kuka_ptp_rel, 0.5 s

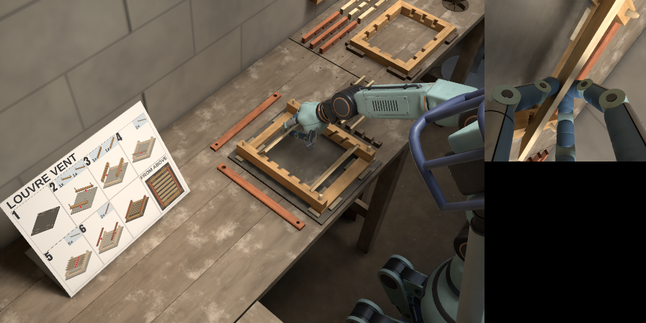R joints 1 -1 111 14 17 -11, 566 6 93, 63 6 -77, 77 -5 63, 4, tips 0 -16 147, 7 4 147, -5 4 147. Torso joints 54. Base. Camera 16 910 1260, 39 -49 -78, -78 -63 0

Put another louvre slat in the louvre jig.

PTP_REL {A1 0.68, A2 4.16, A3 -1.22, A4 8.78, A5 -2.57, A6 -9.31}
GRIP(0.0)
